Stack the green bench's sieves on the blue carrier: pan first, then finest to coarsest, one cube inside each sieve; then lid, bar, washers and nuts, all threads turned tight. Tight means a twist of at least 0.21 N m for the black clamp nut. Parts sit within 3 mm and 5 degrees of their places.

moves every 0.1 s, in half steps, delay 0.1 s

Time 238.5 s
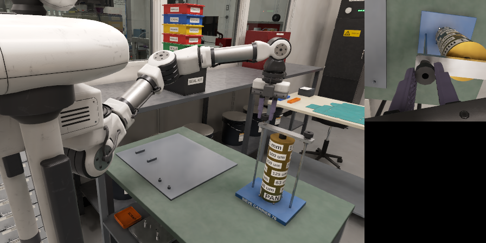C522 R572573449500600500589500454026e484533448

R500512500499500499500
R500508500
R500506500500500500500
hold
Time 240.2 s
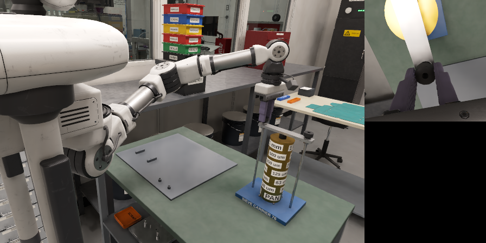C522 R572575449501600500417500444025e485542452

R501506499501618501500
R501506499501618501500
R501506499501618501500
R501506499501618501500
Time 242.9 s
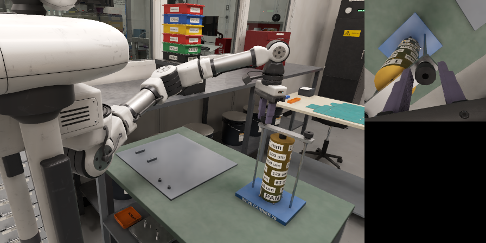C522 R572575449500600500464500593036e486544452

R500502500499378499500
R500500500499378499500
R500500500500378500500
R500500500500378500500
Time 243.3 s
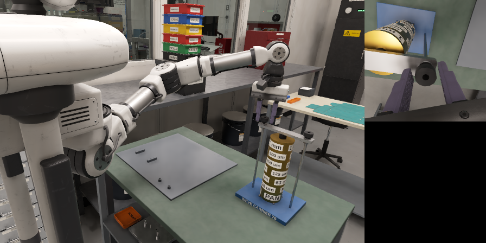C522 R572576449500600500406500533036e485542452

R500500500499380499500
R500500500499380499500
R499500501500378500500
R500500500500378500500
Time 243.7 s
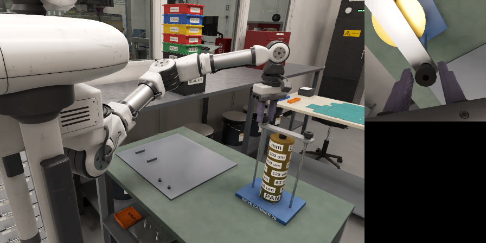C522 R572576449500600500414500450036e484539451

R500500500501378499500
R500500500500380497500
R500500500500380497500
R500500500499378499500e499496499
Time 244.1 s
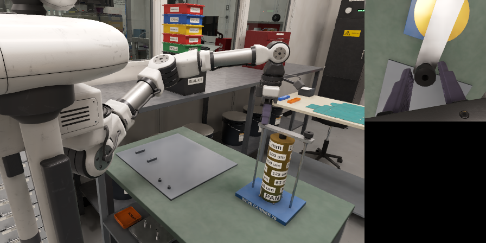C522 R572576449500600500483500401036e484535450

R500500500500378500500
R500500500500380500500e500496497
R500498500500380500500e501504501
R500500500499378499500
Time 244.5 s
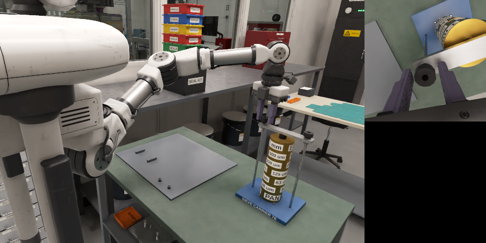C522 R572576449500600500564500423036e483533449

R500502500500378500500e497494497
R500500500500378500500e501504501
R500500500501380499500
R500502500500380500500e499502501
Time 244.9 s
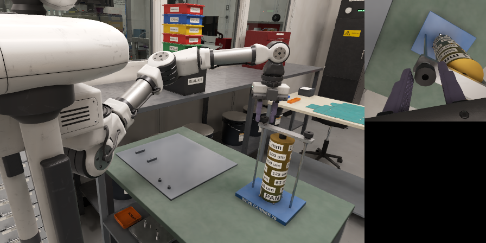C522 R572576449500600500600500500036e483534449

R500500500500378500500e501506501
R500500500500382500500
R500500500500418500500
R500498500500464500500
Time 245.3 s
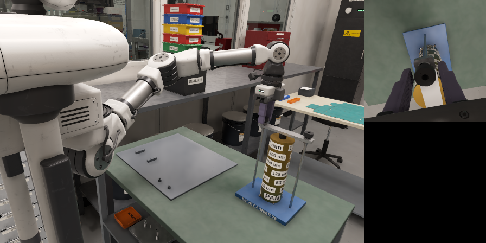C522 R572576449500600500565500576036e483534449

R500500500
hold
R500500500500500500480
R500500500
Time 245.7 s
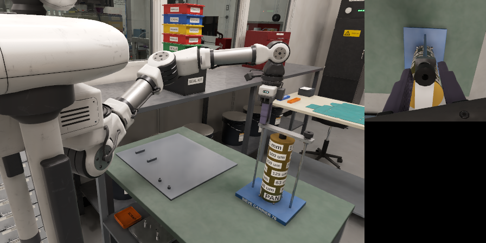C522 R572576449500600500553500585036e483533449

hold
hold
R500500500500504500500
R500500500500540500500
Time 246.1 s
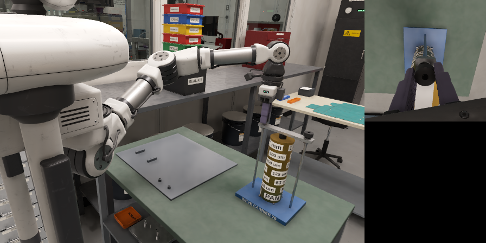C522 R572576449500600500552500585026e483533449

R500500500500586500500
R500500500500614500500
R500500500500620500500
R500500500500620500500
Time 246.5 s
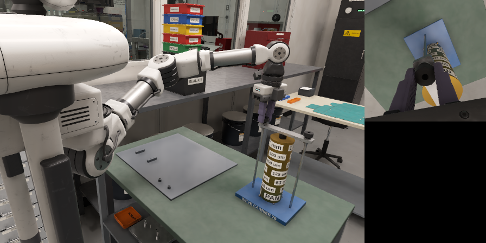C522 R572576449500600500592500540025e484535450

R500500500500620500500
R501500499500622500500
R501500499501622501500
R501500499501622501500
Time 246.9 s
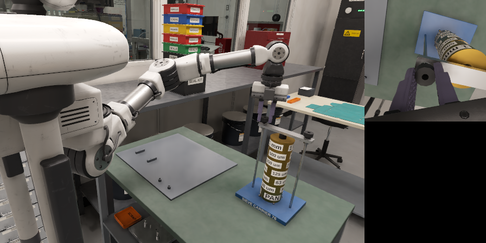C522 R572576449501600500590499456025e484539451

R501500499501622501500
R501500499501622501500
R501500499501622501500
R501500499501622501500
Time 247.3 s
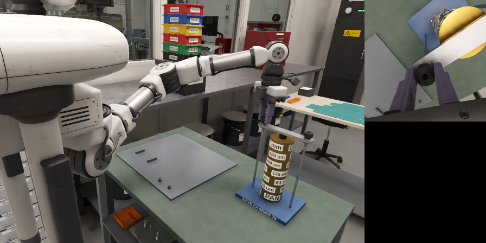C522 R572576449501600500524500403025e485542452

R501500499501622501500
R501500499501622501500
R501500499501620501500
R501500499501620501500e500496497
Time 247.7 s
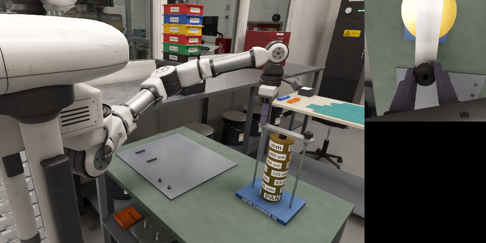C522 R572576449501600499441500419025e486545453

R501500499501622501500
R501500499503622500500
R501500499503622500500
R501500499501622501500
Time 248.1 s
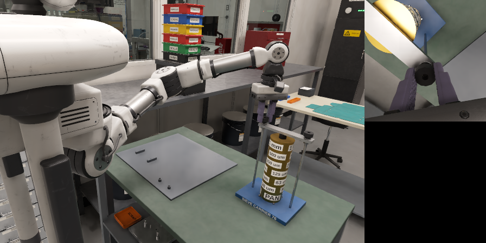C522 R572576449500600500400500493025e486545453

R501500499501622501500e497490497
R501500499501622501500
R501500499501622501500e499494499
R501500499501620501500
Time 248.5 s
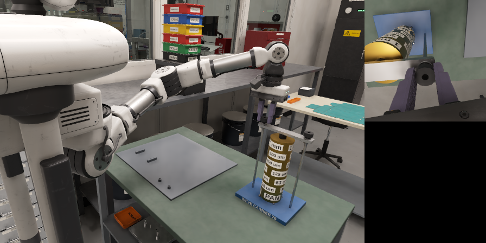C522 R572576449500600500430500572025e486545453

R501500499501618501500
R501500499501582501500
R501500499501536501500
hold
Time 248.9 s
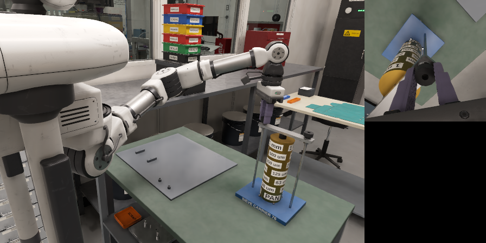C522 R572576449501600500491500600025e487546453

hold
R500500500500500500500
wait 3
R501500499500500500511
hold
hold
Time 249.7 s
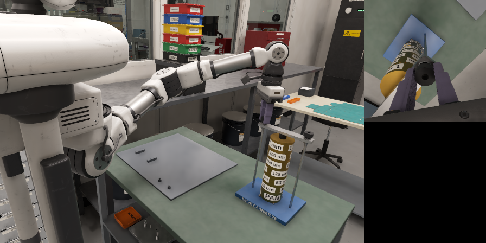C522 R572576449501600499492501600025e487546453

hold
hold
R499500501501470501500
R499500501501426501500
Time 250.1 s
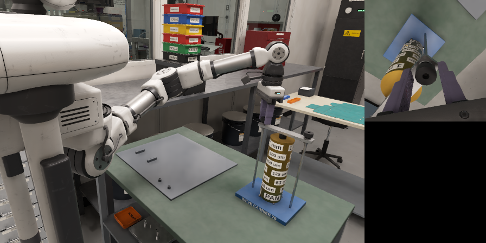C522 R572576449501600500491501600036e487546453

R500500500501394499500
R500500500500384497500
R500500500499382499500
R500500500499382499500
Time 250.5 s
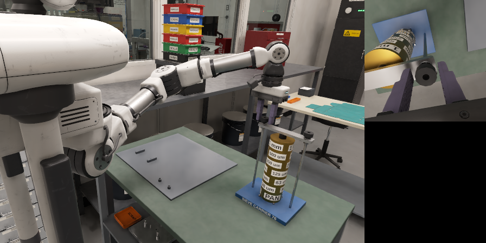C522 R572576449501600500426500567036e486544453

R500500500500382500500
R500500500500384500500
R500498500499384499500
R500500500499382499500
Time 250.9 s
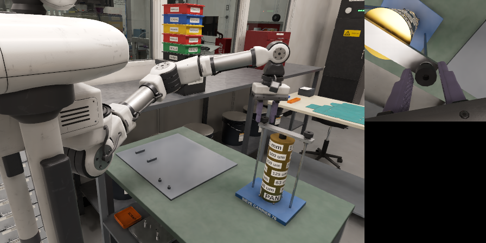C522 R572576449500600500401500490036e485542452

R500500500500382500500
R500500500500384500500
R500500500501384499500
R500500500500382497500
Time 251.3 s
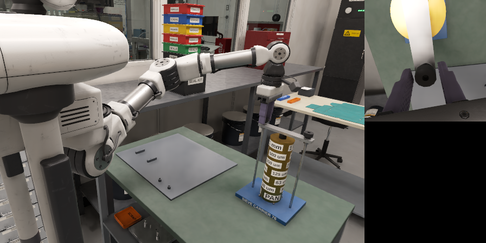C522 R572576449500600500441500419036e485539451

R500500500500382497500
R500500500500384500500
R500500500500384500500
R500500500499382499500e499494499
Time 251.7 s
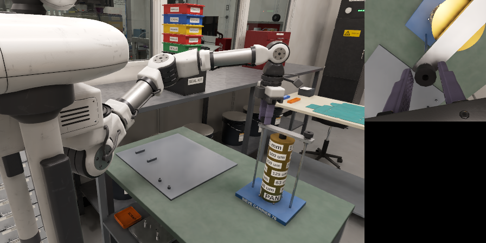C522 R572576449500600500521500402036e484535450

R499500501499382499500e498504504
R500500500500384500500
R500500500500384500500e501498499
R500500497501382499500e501504501
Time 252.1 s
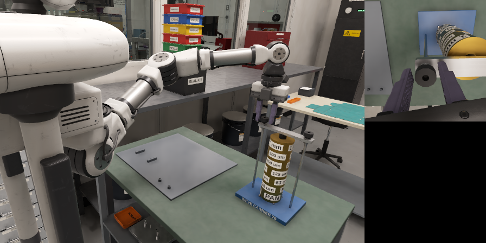C522 R572576449500600500587500450036e483534449

R500500500501382499500
R500500500500384500500e499498499
R500500500499384499500e501504501
R500500500499382499500
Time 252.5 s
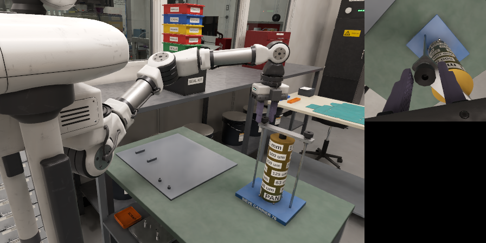C522 R572576449500600500595500531036e483534449

R500500500500382500500
R500498500500384500500
R500500500500412500500
R499500501500456500500
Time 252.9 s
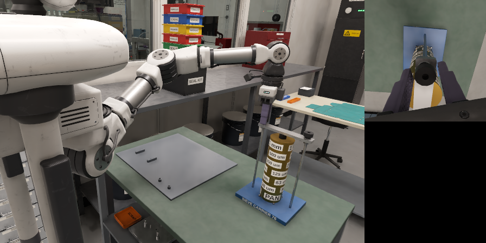C522 R572576449500600500541500591036e483532448

hold
hold
R500500500500502500480
hold
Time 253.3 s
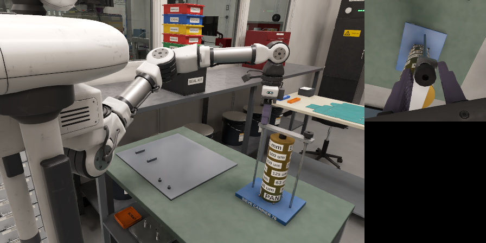C522 R572576449500600500532500595036e483531447

hold
hold
hold
R500500500500530500500
